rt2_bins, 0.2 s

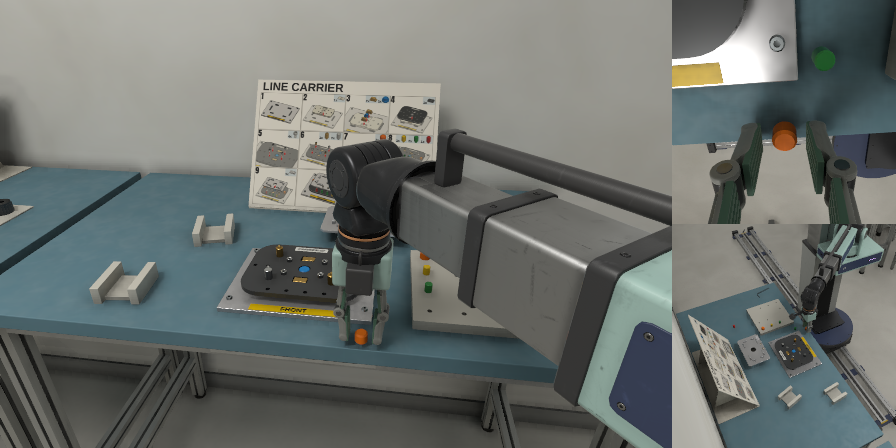R 414 -482 877, 0 0 -100, -100 3 0, 32. Base. Camera 385 -22 1279, 12 -88 -46, -99 -14 0

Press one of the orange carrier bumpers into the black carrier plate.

0 128 128 128 128 128 128 169 128 128 128
